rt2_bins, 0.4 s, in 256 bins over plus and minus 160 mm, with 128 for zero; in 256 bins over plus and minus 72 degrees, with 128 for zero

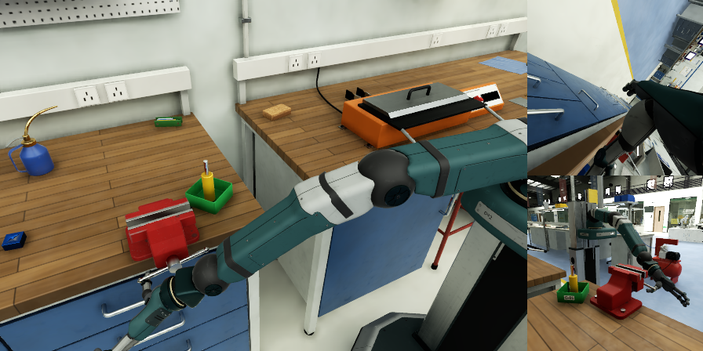R 855 -278 843, 52 -78 -34, 70 62 -35, 96, tips 17 -38 105, 21 130 107, 4 131 108. Camera 768 220 1494, -36 -73 -59, -90 44 0

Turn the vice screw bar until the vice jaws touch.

0 88 127 180 128 128 126 0 127 128 127 128 128 128 128 128 128
